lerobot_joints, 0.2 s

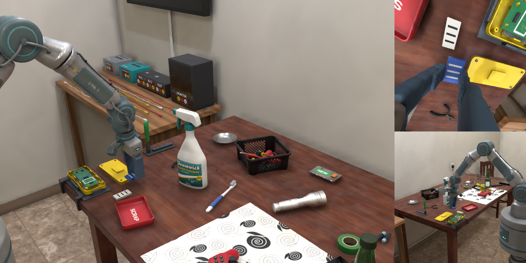R joints 44 41 101 13 32 -8, 475 -396 53, 17 -1 -99, 72 68 12, 32. Torso joints 109. Base. Camera -770 -752 780, 90 9 -42, 8 -100 -5
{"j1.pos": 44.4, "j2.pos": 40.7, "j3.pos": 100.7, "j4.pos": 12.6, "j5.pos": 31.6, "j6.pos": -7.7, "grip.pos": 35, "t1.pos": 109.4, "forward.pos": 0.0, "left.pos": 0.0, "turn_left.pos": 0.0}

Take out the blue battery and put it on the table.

{"j1.pos": 46.2, "j2.pos": 44.3, "j3.pos": 98.0, "j4.pos": 12.6, "j5.pos": 30.6, "j6.pos": -9.6, "grip.pos": 25, "t1.pos": 109.4, "forward.pos": 0.0, "left.pos": 0.0, "turn_left.pos": 0.0}
